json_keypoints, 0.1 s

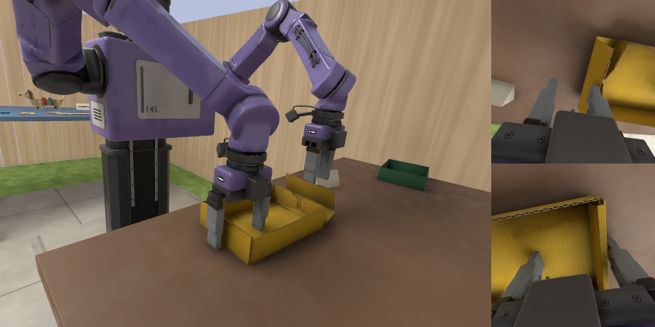R 507 -80 14, 0 -1 -100, -9 -100 1, 93. L 527 157 85, 1 2 -100, -9 -100 -2, 46. Base. Camera 772 -368 254, -65 71 -27, 72 69 10
{"right": {"points": [506.7, -78.8, 133.9, 512.0, -23.2, 13.6, 501.5, -135.9, 14.3]}, "left": {"points": [526.0, 154.2, 205.0, 524.0, 124.0, 84.2, 530.2, 189.9, 85.8]}, "base": [0.0, 0.0, 0.000]}

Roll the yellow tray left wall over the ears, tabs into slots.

{"right": {"points": [508.0, -76.2, 124.5, 512.4, -23.4, 2.7, 501.7, -136.8, 6.5]}, "left": {"points": [524.7, 111.1, 205.9, 522.5, 80.3, 85.3, 528.7, 146.4, 86.5]}, "base": [0.0, 0.0, 0.001]}
